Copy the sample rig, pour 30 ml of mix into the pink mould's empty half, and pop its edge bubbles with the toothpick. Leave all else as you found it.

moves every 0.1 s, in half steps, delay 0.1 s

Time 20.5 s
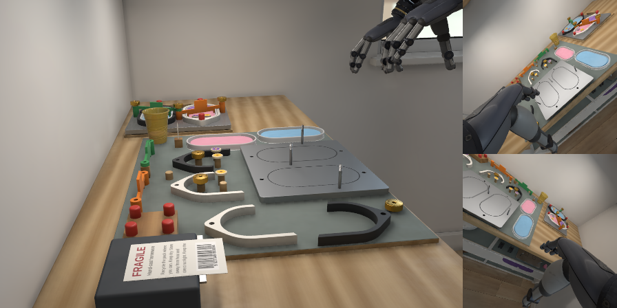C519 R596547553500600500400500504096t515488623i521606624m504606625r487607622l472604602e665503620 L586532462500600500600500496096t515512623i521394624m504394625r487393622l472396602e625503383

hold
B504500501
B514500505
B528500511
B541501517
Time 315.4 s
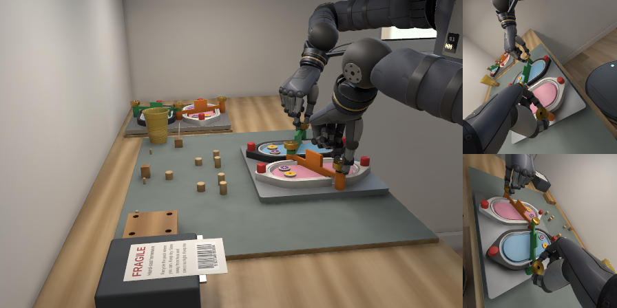C519 R539573508500600500428501431011t513528624i516565625m507543566r490540559l479540553e570517604 L547573440500600500511500401011t516471624i515435625m507456564r490459557l479459552e601538361

R500498500501600502500e436532426 L501500502502600499500m500500499r500499499l500499499
R500498500501582502500t505513497m500501499r500501499l500501499 L501500502499582498500
R500498500503554500500 L503498500499554498500
R500498500503526500500 L503498500500524500500r500498499
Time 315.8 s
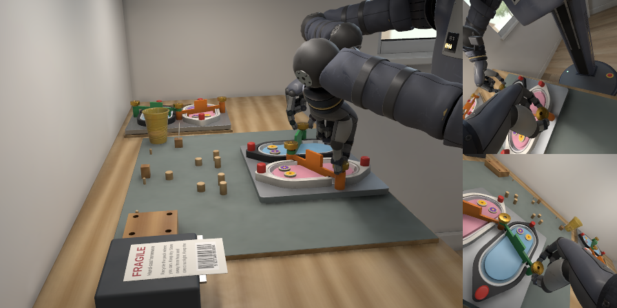C519 R539572508500600499400500492011t513528624i516565625m507544564r490541557l479541552e560523592 L547573440500600500446500416012t516471624i515435625m507455563r490458556l478458551e588540371

Rr499501499
hold
hold
R500498500502496499500t502508498i500494498 L501498502500496500500t500492498i501507498
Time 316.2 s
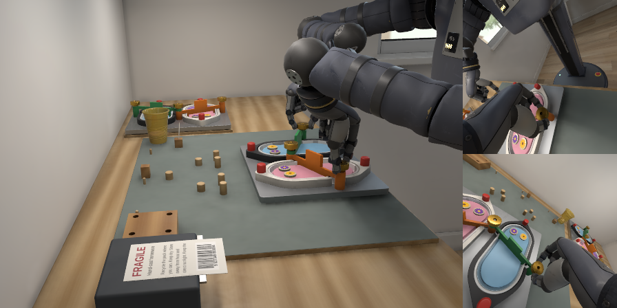C519 R539572508499600500400499503012t514528624i516565625m507544563r490542556l478541551e558525588 L547572440500600500437500422012t516472624i515435625m507455563r490457556l478458551e585540373

R500498500502490499500t500501500i500499500 L501498502500490500500t500499500i500501500
R500498500500476500500t500499500i500501500 L503498500498476501500t500501500i500499500
R500500500500456500500t500498500i500503500 L502500499498458501500t500502500i500497500
R503502500500428500500t500497500i500504500e546472563 L500500500500428500500t501503500i500496500
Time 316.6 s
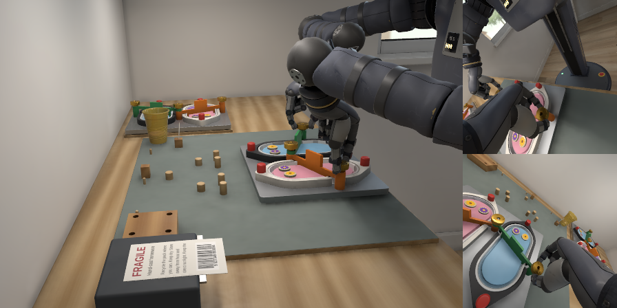C519 R539572508500600500400500494014t514526625i515566625m507544563r490542556l478541551e559524591 L547572440500600500444500417014t516474625i515434625m507455563r490457556l478458551e587540371

R503500500500404500500 L500500500500404500500
R501500502500402500500i501501500e551454559 L502500499500402500500i500499500e569484451
R501500502499410498500t500499500i500501500m500499505r500499504l500500503 L502500499501410502500t500501500m500501503r500502502l500501502
R498500501499416498500t501500500m500500506l500499503 L500500500501416502500t499501500m500501506r500501504l500501503
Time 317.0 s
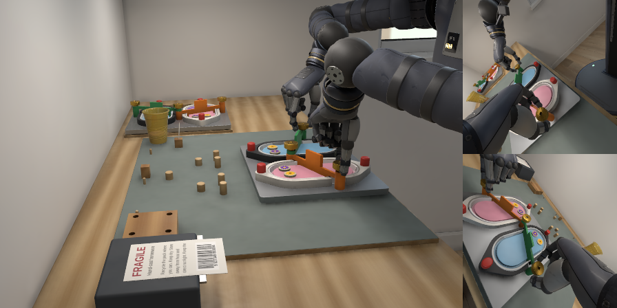C519 R539573508500600501422500437019t514523625i516570625m507544563r490542556l478541551e569517603 L547572440500600499503499400019t516476625i515430625m507455563r490457556l478458551e599538362

R498500501499420498500m499500506r500500505l501498506 L498500501500420500500i500499500m499500507r500502507l501502506e537502484
R498500501499424498500m499500506r500499505 L498500501500424500500m499500506l500501504e528532502
R498500501498422501500r500499505l500500503 L500500500501422502500m500500505r500500504e524560519
R499500498498420501500l500500502 L500500500500420500500m500501504r500500502l500500502e511566531
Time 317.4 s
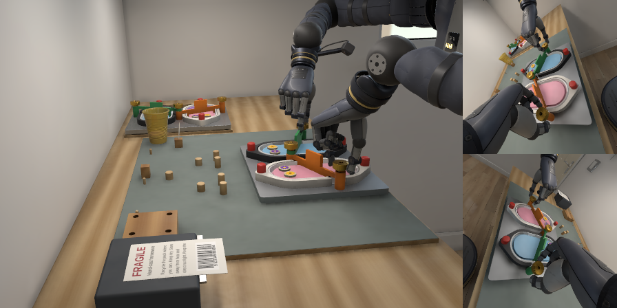C519 R539573508500600501471501404019t515523625i515570625m506544571r490541562l479539557e571512605 L547572440500600499559499419019t516477625i515430625m506456570r490459562l478460556e608540359

R500498497499416498500t500503500i500498500m500500502r500500502l500500502e468520469 L499500498500416500500t499497500m500500503r500501503l501501503
R502500499499408498500t500506500i500495500 L499500498500408500500t499494500i499504500
R503502500500398500500t500506500 L500502500500398500500t500494500i500504500
R500500500500406500500t500501500i500495500 L500500500499406498500t500494500i500505500
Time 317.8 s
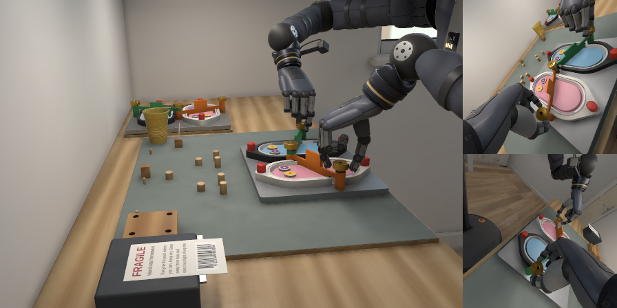C519 R539572508500600500533500405016t515525625i516569626m506543574r490540566l478539559e564515599 L547572440500600500595500469016t515474625i515430625m506457574r490460566l479461559e608552366

R500498500500426500500i500495500e459504446 L500500500499428498500t500499499i500505500
R502498499500472500500t500503499i500498499 L500500500497472500500t500495498i500504499
R502500499501522502500t500509498i500494498m500500499r500500499l501500499 L500500500497522500500t502490497i501507498m500500498r500499498l500500498
R501500502501566502500t500514497i501490497m500500497r500500497l501500497e534490545 L501500502497566500500t502484496i502511497m500500497r500500497l501500497
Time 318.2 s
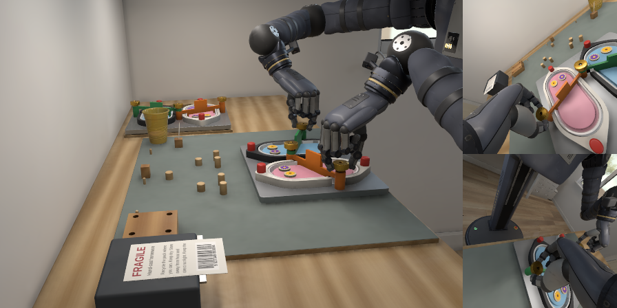C519 R539572508500600500574499432014t515526625i515566626m506543574r490541566l478540559e557517589 L547572440500600501598500518013t514473625i515434626m506456574r490460566l479461559e600560378

R501500502500594500500t502516496i502488497 L501500502499594498500t501485496m500500497r500500497
R500500500500600500500m500500497r500500497l501500497 L500500500502600499500m500500497r500500497l501499497
R500500500500592500500m500500497r500500497 L500500500502592499500m500500497r500500497
R501500502500584500500m500500497l500500498 L500500500500586500500m500500497r500500497l500500498
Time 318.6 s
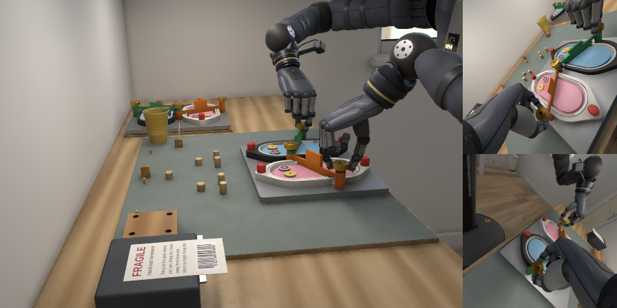C519 R539573508500600501523501403011t513528625i516565625m506544571r490540563l479540556e565515600 L547573440500600499592499460011t515471624i516434625m506456571r490460562l479461556e608550365

R503500500498580501500t504514496m500500497r500500497l500500498 L498500501503580500500m500500497r500500497l500500498
R503500500498578501500 L500500500503578500500
R502500499500578500500i501488496m500500497r500501497l500501498 L501498502500578500500i501511497m500500497r500499497l500499498
R502500499500580500500 L501500502500580500500
